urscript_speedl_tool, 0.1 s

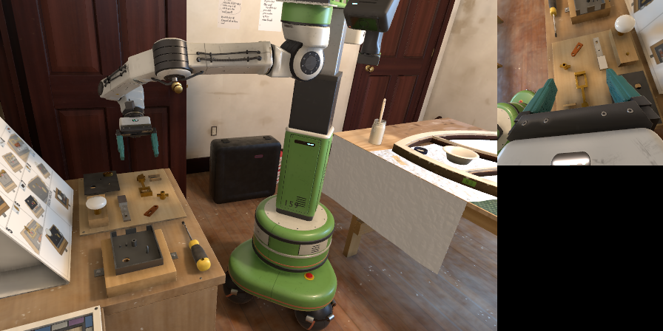R -315 469 1004, 29 69 -66, -92 0 -40, 94. Base. Camera 592, 4 43 90, 100 -8 0

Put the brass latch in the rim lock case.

speedl(in_tool([-0.022, 0.001, 0.018, 0.00, 0.00, 0.00]), a=5)
rq_move(0)
set_base([0.000, 0.000, 0.00])
